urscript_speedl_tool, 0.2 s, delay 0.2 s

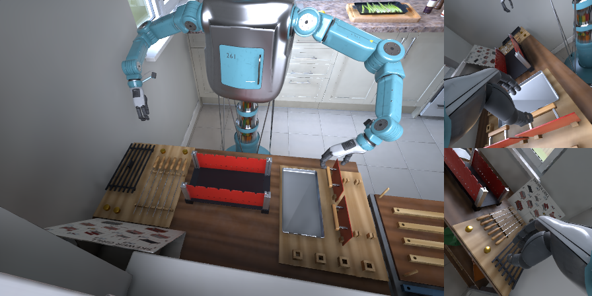R -420 684 812, 0 100 0, 8 0 -100, 26, tips 15 26 124, 22 68 126, 4 67 126. L 390 738 517, 1 100 -1, 100 -1 2, 58, tips 15 -10 125, 21 -83 125, 4 -83 125. Base. Camera 921, -6 76 64, 100 8 0

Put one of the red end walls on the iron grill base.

speedl(in_tool([0.000, 0.000, 0.000, 0.00, 0.00, 0.00]), a=5) # right
rq_move(185) # right
set_thumb([0.000, 0.000, 0.000]) # right
set_index([0.000, 0.000, 0.000]) # right
set_middle([0.000, 0.000, 0.000]) # right
speedl(in_tool([-0.002, 0.007, 0.070, -0.02, 0.00, 0.26]), a=5) # left
rq_move(100) # left
set_thumb([0.000, 0.000, 0.000]) # left
set_index([0.000, 0.000, 0.000]) # left
set_middle([0.000, 0.000, 0.000]) # left
set_base([0.000, 0.000, 0.00])
